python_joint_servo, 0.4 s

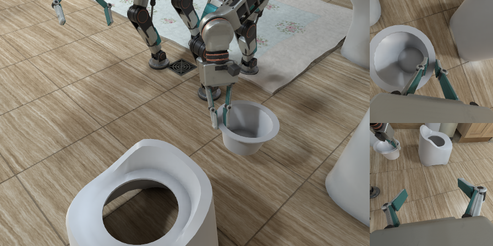R joints 36 19 -28 112 60 -62 129, 510 -32 374, 29 70 -65, 95 -13 28, 144. L joints 17 8 0 97 -1 -64 -90, 383 429 183, 22 35 -91, 85 -52 0, 21. Torso joints 13. Camera 948 858 823, -51 -53 -68, -72 69 1
right.servo_j([0.621, 0.332, -0.495, 1.960, 1.039, -1.075, 2.245])
right.gripper.move(0.144)
left.servo_j([0.289, 0.141, -0.002, 1.698, -0.016, -1.120, -1.562])
left.gripper.move(0.021)
torso.move(0.013)

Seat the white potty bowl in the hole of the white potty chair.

right.servo_j([0.620, 0.331, -0.496, 1.958, 1.039, -1.074, 2.244])
left.servo_j([0.304, 0.161, 0.037, 2.003, 0.204, -1.432, -1.694])
left.gripper.move(0.000)
